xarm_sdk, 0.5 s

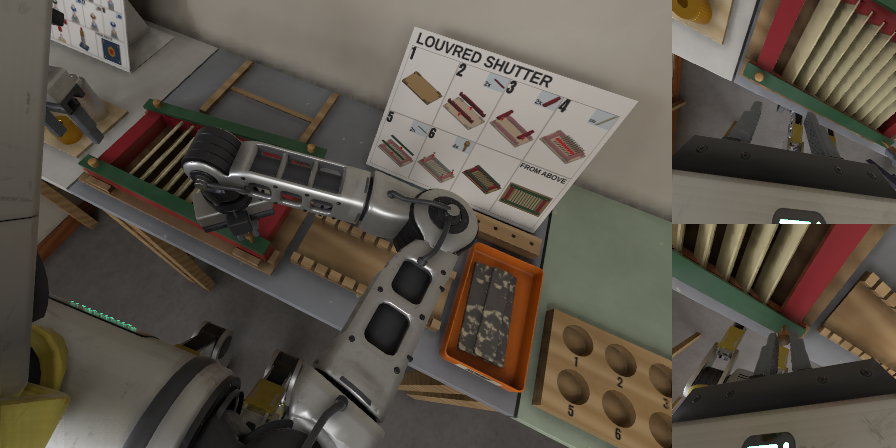R 318 -10 959, 0 0 -100, 63 -78 0, 16. L 354 322 1043, 0 0 -100, 16 -99 0, 60. Base. Camera 127 -220 1486, 45 11 -89, 34 -94 6
right.set_servo_cartesian([317.9, -10.4, 958.9, 179.8, 0.1, 39.0])
right.set_gripper_position(127)
left.set_servo_cartesian([353.8, 322.1, 1042.7, 179.8, -0.1, 9.3])
left.set_gripper_position(462)
base.move(0.0, 0.0, 0.0)

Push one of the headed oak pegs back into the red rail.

right.set_servo_cartesian([317.8, -11.7, 947.3, 179.8, 0.1, 39.0])
right.set_gripper_position(0)
